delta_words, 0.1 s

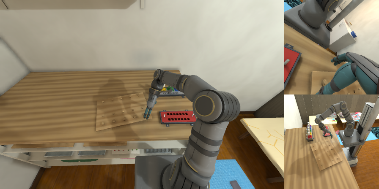R 45 519 367, -9 100 4, -45 -1 -89, 81, tips 12 -10 103, 21 88 105, 5 89 106. Base. Camera 583, 0 72 70, 100 0 0

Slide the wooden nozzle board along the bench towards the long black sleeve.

R right 1 down 24t500501500i500500500m500500500 B500500500
